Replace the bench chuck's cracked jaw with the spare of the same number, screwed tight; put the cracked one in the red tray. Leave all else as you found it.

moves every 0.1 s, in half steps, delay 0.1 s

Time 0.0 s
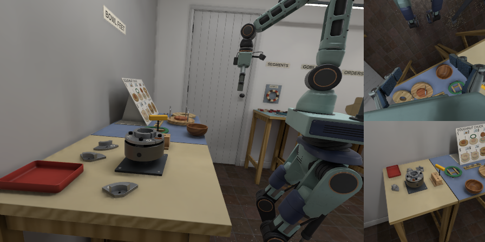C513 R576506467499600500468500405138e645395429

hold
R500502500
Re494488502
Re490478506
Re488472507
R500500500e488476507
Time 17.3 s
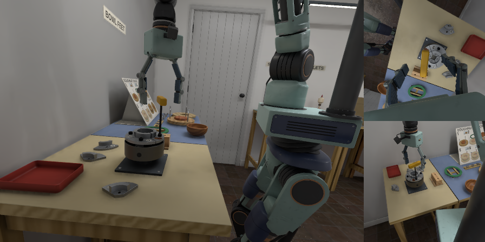C513 R485515372501600499408500460104e560400379

R500500500502618499500e509506468
R500500500502616499500
R500500500503618501500
R501500502502618499500
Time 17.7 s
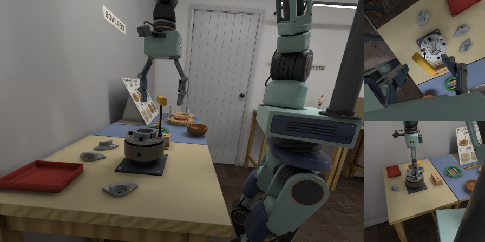C513 R485515372500600499411500546104e562401373

R502500499502610499500
R499500498502590499500
R499500498500560500500
R500500500500528500500
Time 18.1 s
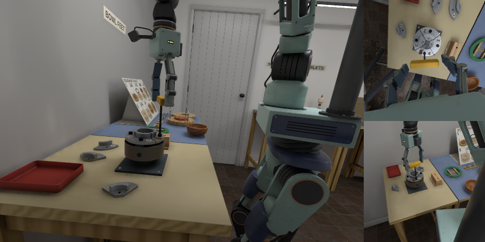C513 R485515372500600500466500594104e562403368

hold
R500500500500500500500
hold
R500500500500500500460
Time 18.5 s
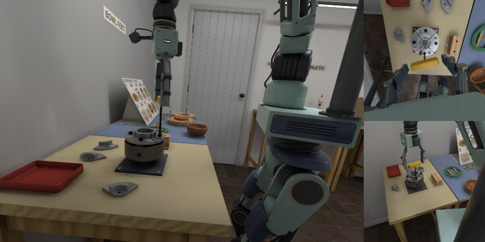C513 R485515372500600500473500596104e562403368

R500500500500500500460
R500500500500500500460
R500500500500500500460
R500500500500500500460
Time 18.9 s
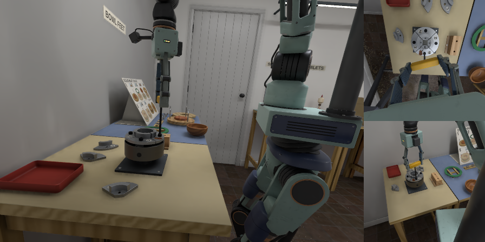C513 R485515372500600500474500596079e562403368

R500500500500500500490
R500500500500500500490
R500500500500500500490
R500500500500490500500
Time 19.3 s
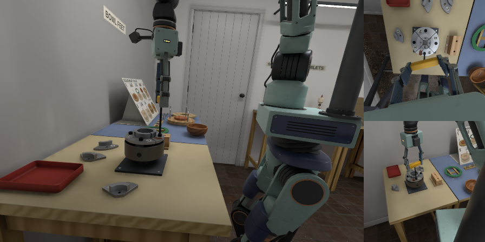C513 R485515372500600500474500596079e562403368

R500500500500464500500
R500502500500434500500
R500502500500408500500
R500502500498390501500
